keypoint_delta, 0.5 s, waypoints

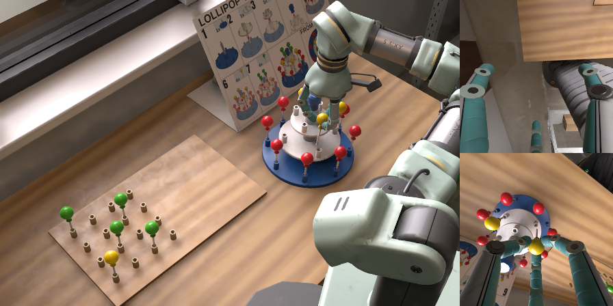R 194 949 955, -1 100 0, -72 -1 -69, 20, tips 0 -18 146, 16 9 146, -16 9 146. L -258 784 261, 0 100 0, 31 0 95, 142, tips 0 82 147, 71 -41 147, -71 -41 147. Base. Camera 1887, 0 74 67, 100 0 0

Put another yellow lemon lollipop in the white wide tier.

R502505502490500490512501510t500507497i490495495m510495495 L499500500501500500501501500 B500500500
